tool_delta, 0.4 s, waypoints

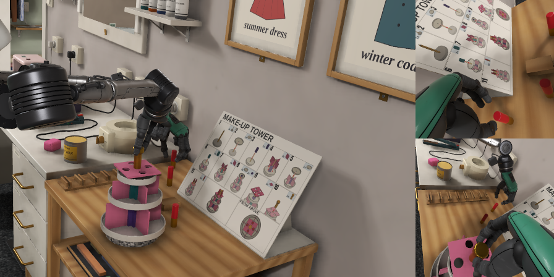R -121 445 1190, -24 97 2, 11 1 99, 23, tips 16 27 124, 25 65 126, 6 65 125, -10 43 56, -22 42 51. L -48 587 1524, 0 100 0, -91 0 42, 29, tips 15 -25 125, 24 -69 125, 6 -69 125, -10 -40 66, -22 -39 60. Base. Camera 1432, 4 32 95, 99 -11 0

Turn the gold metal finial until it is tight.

R498501502510553480515t499493500i500509499m500509500r500498505l500498504 L500500500500500500501t500500500m500500500r500500500l500500500 B500500500
